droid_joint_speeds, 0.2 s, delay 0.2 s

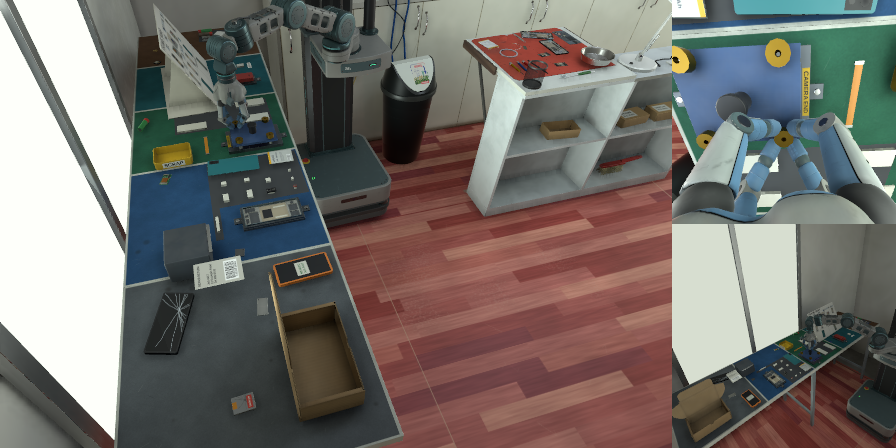R joints 29 31 57 46 0 77 81, 470 -535 52, 0 0 -100, -77 -63 0, 19, tips 0 -19 156, 19 0 157, 0 19 157, -19 0 156. Torso joints 579. Base. Camera 1876 -621 933, -67 21 -71, 31 95 0

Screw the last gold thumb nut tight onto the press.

[-0.18, 0.23, 0.14, -0.24, 0.00, 0.10, 2.16, 0.98, 0.000, 0.000, 0.000, 0.000, 0.005, 0.000, 0.000, 0.000, 0.000, 0.000, 0.005, 0.000, 0.004, 0.000, 0.000, 0.00]
